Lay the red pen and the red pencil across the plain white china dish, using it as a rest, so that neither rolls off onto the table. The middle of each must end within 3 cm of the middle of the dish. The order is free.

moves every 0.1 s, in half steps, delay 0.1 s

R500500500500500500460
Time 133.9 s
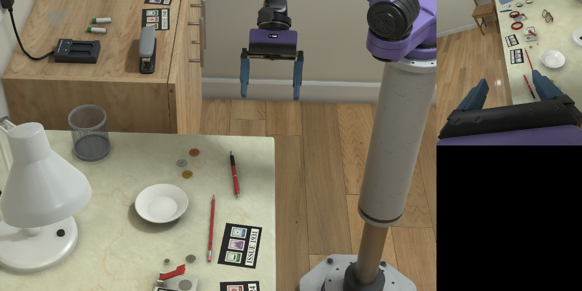C543 R524735530494562422400501508094e542635565

R490520501500498500460
R471550506502492500460
R457572508502488500500
R451582510504488502500
R449586510504488502462
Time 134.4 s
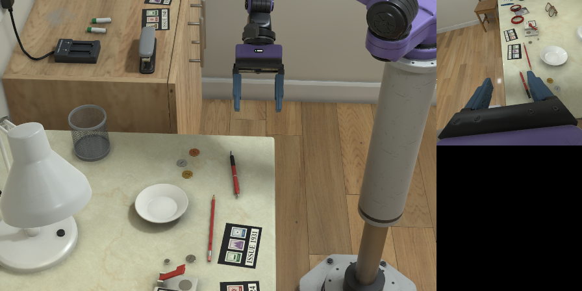C543 R515750531500563422400501500054e529648569

R451586508504488500500
R464576503504490500500
R476560500504492502500
R486540499502496502500
R494522497
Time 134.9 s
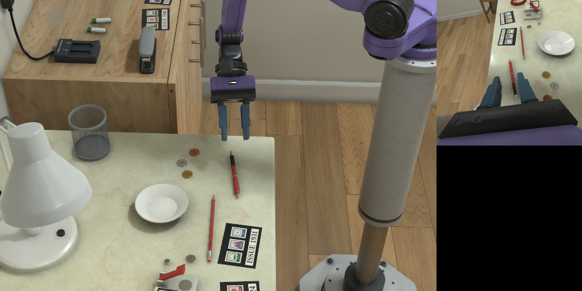C543 R507767532507564424400500491036e517664570

R498512498
R498506500
hold
R500500500
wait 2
R502524478500498500488
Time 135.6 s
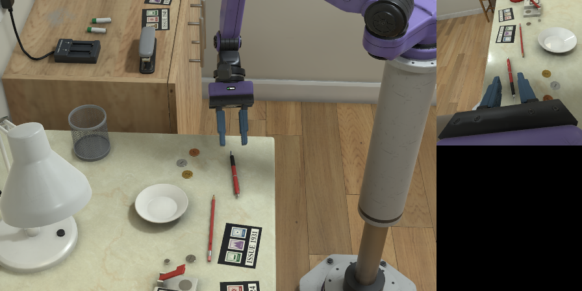C543 R506770532507565424400500491036e516667569

R504546456
R506548456
R505540466
R502528478
R501518490
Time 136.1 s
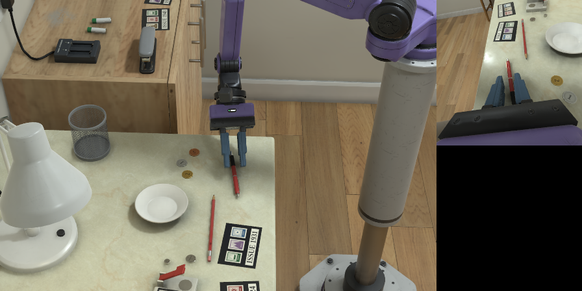C543 R507780522508564424400500490024e512677562

hold
hold
R498500500500500500476
R500500500
hold
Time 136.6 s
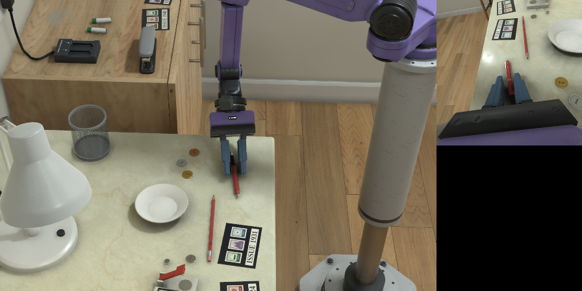C543 R507782522507564424400500490024e512678562

hold
hold
hold
hold
hold
R489470491500508500500
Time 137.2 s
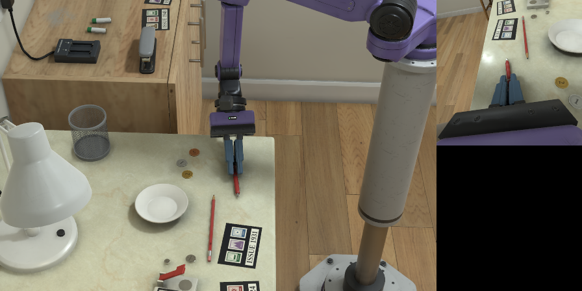C543 R507782522507564424400500490009e512678562

R474442482500518500500
R455442466500526500500
R438456452500532500500
R428470446500534500500
R424482445498534500500
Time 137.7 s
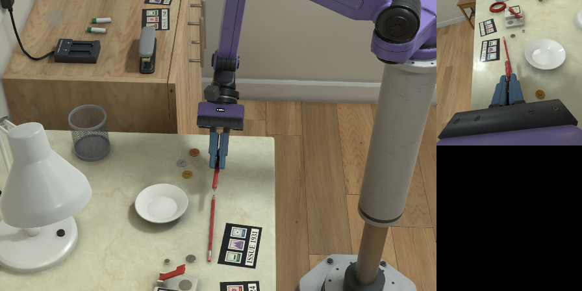C543 R495770513491565425401500512009e515667554

R423494443498534500500
R425502443500536502500
R436506452500532502500
R449510463500524500500
R466512477500514500500
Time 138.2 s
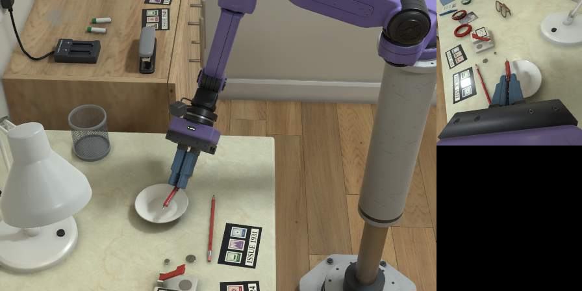C543 R476769499468564430409501542009e517668539

R481510486
R493504493500502500500
hold
R500500500
hold
R500504500
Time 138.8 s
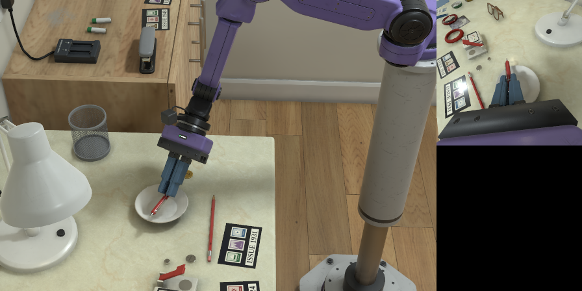C543 R472771496465564432411501546009e516671535

R498518498
R497530494
R498526496
R498514500502500502510
hold
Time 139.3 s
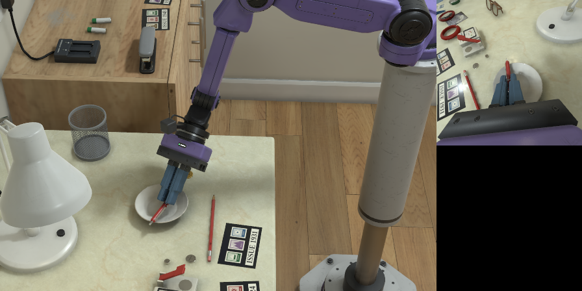C543 R472776495465564432411500546009e515676535

hold
hold
hold
hold
R508476499500496500500
R516452499498488500518
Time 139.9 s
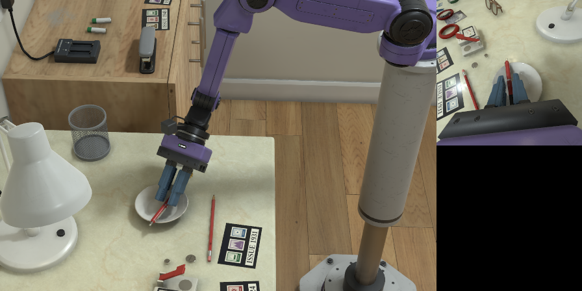C543 R472776495465565432411500545019e515676534

R532452501498478500500
R548464500498472500500
R558478501498470500500
R562492501498468500500
R560506499498468500500
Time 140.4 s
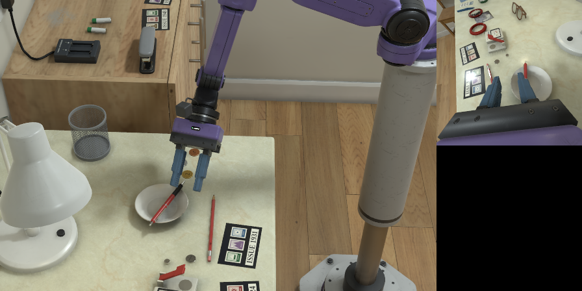C543 R484765495482564425403500524037e517666537

R556514497498472500500
R541516496498480500500e500518500
R525516494498488500500
R512510495500494500500
R504506498
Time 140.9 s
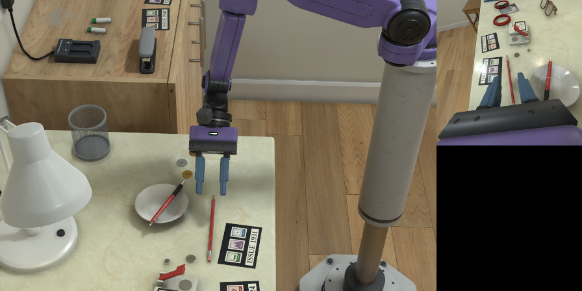C543 R495769494497562422400500504037e517669538

R502502498
hold
R500500500
hold
R498504498500500500488
R498524478
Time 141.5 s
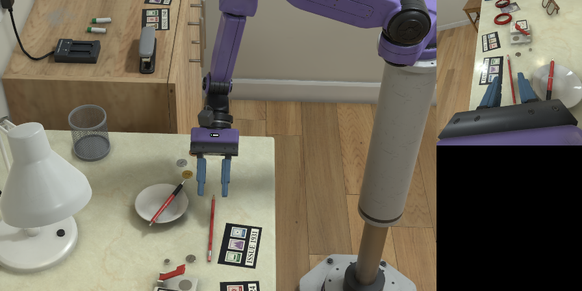C543 R495770494497563422400500504037e516669538

R500544460
R502548458
R499542466
R498530480
R499518490
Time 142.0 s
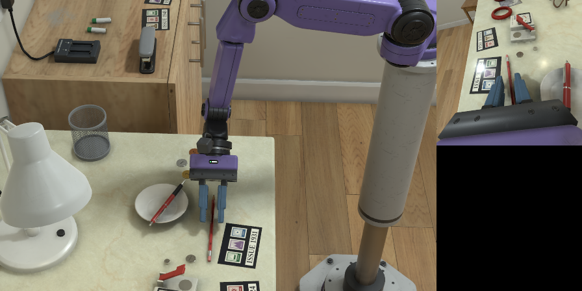C543 R495780485497562422400500504025e515679531

hold
R500502500
R500500500500500500476
hold
hold
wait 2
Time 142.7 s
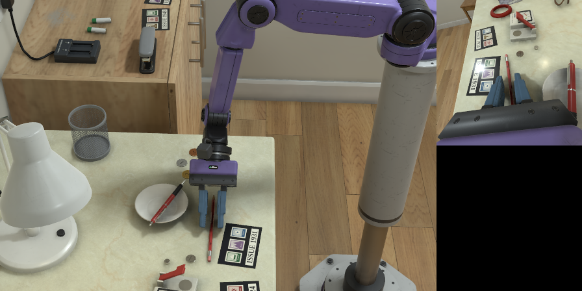C543 R495782484497562422400500504017e515681530

hold
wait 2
R490470505500508500500
R475440512500518500500
R450438524500526500500
R429452532500530500500
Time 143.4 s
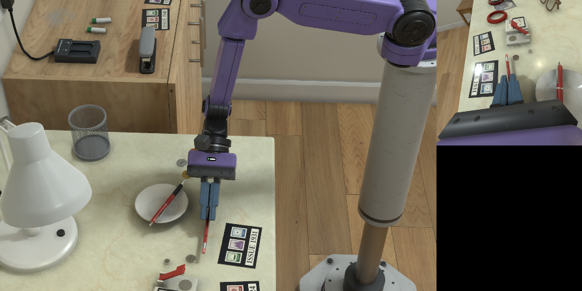C543 R491773486490563423401500513006e517672532

R416472539500534500500
R414488541498536500500
R422502537498530500500
R437510531500524500500
R460512519500514500500
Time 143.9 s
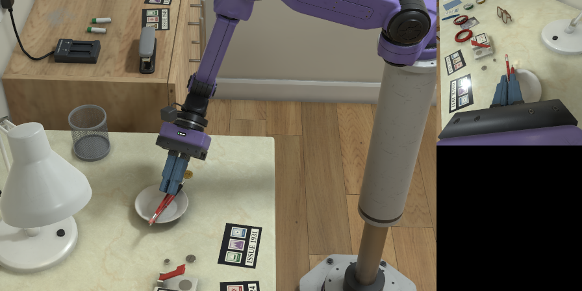C543 R469769496468562429409500542006e515672537

R479510510502506500500
R492506505
hold
hold
R498516496
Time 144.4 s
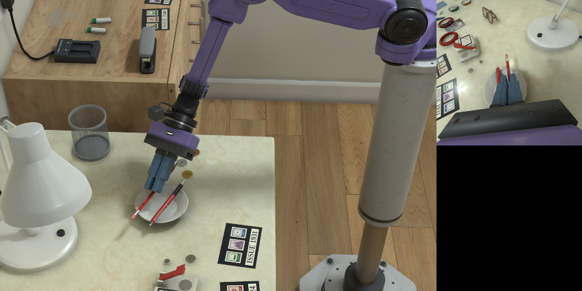C543 R465771498464563431411500546006e514674538

R499530494
R498526496
R498514498500500502510
R500506500
hold
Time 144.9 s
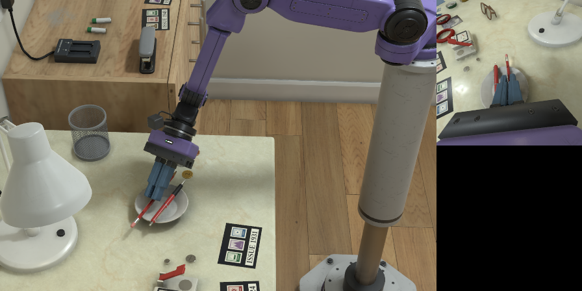C543 R464776497464562431411500546006e513679537

hold
hold
hold
hold
R503474508
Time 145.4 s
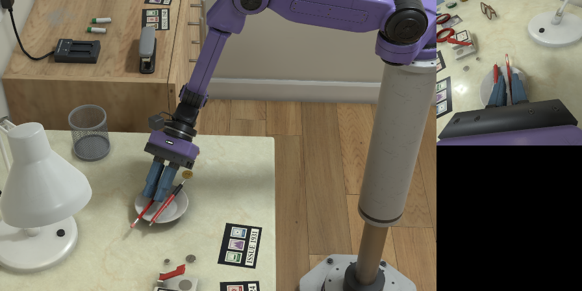C543 R465776498464562431411499546016e513679537

R510446519500500498540
R519436534502500498540
R526440548504500498540
R527450555504500498540
R526460550502500498514
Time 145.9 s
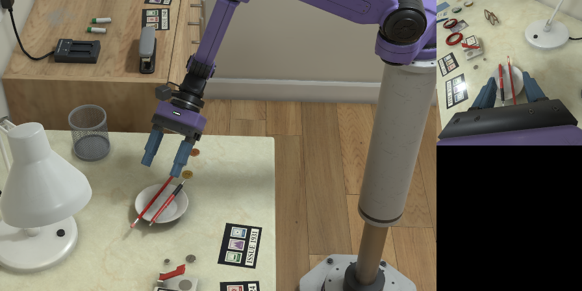C543 R469762506464564432411499546067e517665542

R521474538
R512484527500500498500
R507492513
R502498504
hold
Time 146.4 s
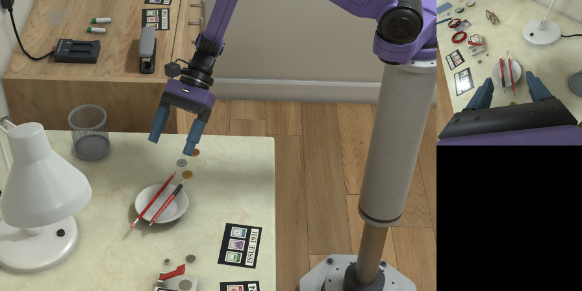C543 R473756514465565433411500546070e520657548

hold
hold
hold
hold
hold
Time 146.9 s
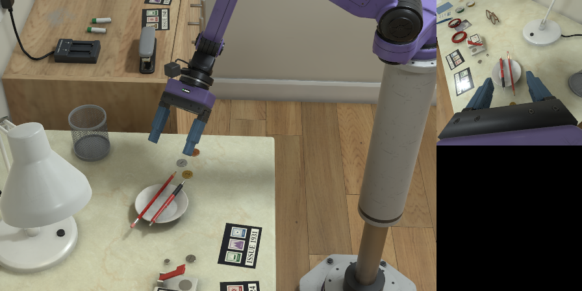C543 R473756514465565433411500546070e520657548

hold
hold
hold
hold
hold
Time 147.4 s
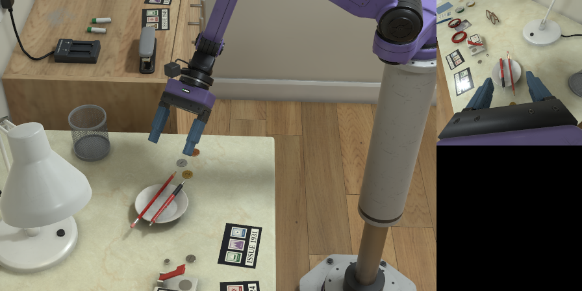C543 R473756514465565433411500546070e520657548

done
